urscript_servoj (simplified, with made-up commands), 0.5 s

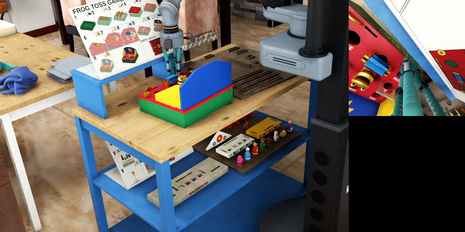R joints 8 -36 59 83 -11 44 -77, 600 182 91, 0 0 -100, 100 6 0, 22. Torso joints 854. Base. Camera -753 1335 816, 68 -57 -46, -67 -74 -8
servoj([0.1472, -0.6359, 1.0309, 1.4494, -0.1981, 0.7660, -1.3412])
rq_move(211)
set_torso([0.854])
set_base([0.000, 0.000, 0.0000])

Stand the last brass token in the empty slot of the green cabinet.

servoj([0.1683, -0.6438, 0.9294, 1.5016, -0.2133, 0.8231, -1.3713])
